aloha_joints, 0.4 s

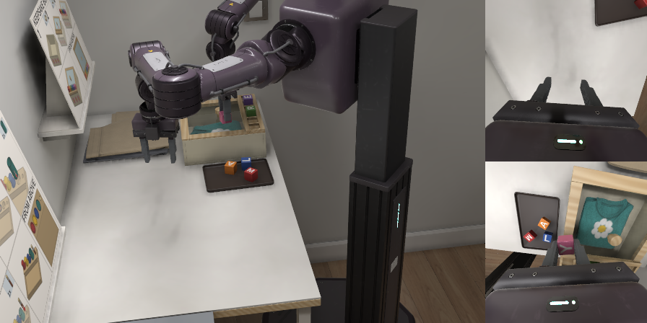R joints 101 8 -109 103 -70 7 -50, 387 26 163, 0 0 -100, 82 -57 0, 29. L joints 135 83 -138 125 -84 2 68, 352 359 197, 0 0 -100, -88 -47 0, 58. Torso joints 787. Base. Camera -719 1446 1096, 51 -69 -52, -82 -57 -5
[2.351, 1.453, -2.412, 2.180, -1.467, 0.032, 1.180, 0.53, 1.768, 0.141, -1.902, 1.805, -1.227, 0.118, -0.878, 0.26, 0.787, 0.000, 0.000, 0.000]

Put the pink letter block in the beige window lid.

[2.350, 1.453, -2.413, 2.179, -1.466, 0.030, 1.179, 0.53, 1.809, 0.285, -1.959, 1.871, -1.195, 0.124, -0.669, 0.00, 0.787, 0.000, 0.000, 0.000]
